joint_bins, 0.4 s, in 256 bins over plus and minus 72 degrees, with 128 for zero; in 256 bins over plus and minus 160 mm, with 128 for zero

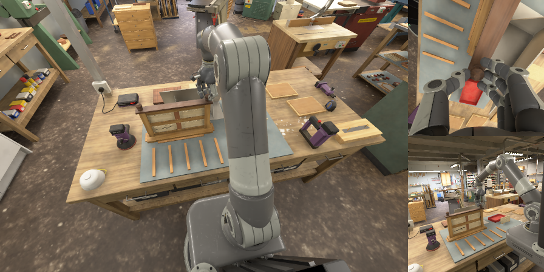R joints -3 33 -6 77 -21 83 -46, 686 -10 300, 0 0 -100, 94 33 0, 27, tips 0 -23 175, 30 17 176, 0 27 178, -30 15 176. Torso joints 866. Base. Head -11 53. Camera 13 142 846, 59 -11 -80, -19 -98 0

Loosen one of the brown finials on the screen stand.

137 128 141 127 120 129 51 20 128 130 128 128 127 128 128 128 128 128 127 128 128 128 128 128 128 128
